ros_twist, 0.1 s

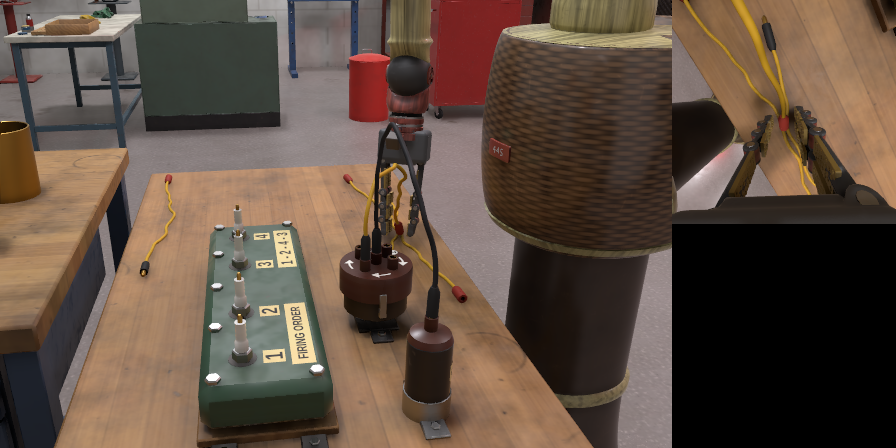R 320 -132 30, 10 14 -98, 80 -60 -1, 34. Base. Camera 803 908 512, -30 -87 -39, -95 32 0

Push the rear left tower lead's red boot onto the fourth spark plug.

twist: {linear: {x: 0.003, y: -0.003, z: 0.012}, angular: {x: 0.00, y: 0.00, z: 0.00}}
gripper: {position: 0.000}
cmd_vel: {linear: {x: 0.000, y: 0.000}, angular: {z: 0.00}}
